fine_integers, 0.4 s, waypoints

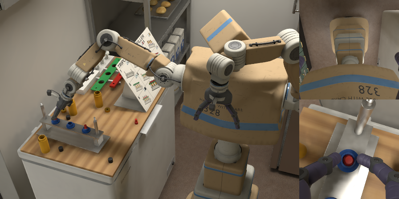R 148 -830 131, 12 -54 -83, -97 -25 2, 21, tips 0 -19 146, 0 19 146. L 284 -10 434, 0 0 -100, 0 -100 0, 126, tips 0 75 146, 0 -74 147. Base. Camera 1335 195 1390, -72 -31 -63, -36 93 -5
14801,-82963,13135,21330,-16476,6225,2141,0,-1945,14582,0,1856,14628,28416,-1004,43432,-31379,-1,45,12610,0,7456,14601,0,-7405,14655,0,0,0

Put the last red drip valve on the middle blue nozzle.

13429,-80299,15852,19399,-18278,5616,2424,0,-2105,14580,0,2038,14627,28391,-923,43443,-31391,-2,49,12610,0,7456,14601,0,-7405,14655,-2,-3,0
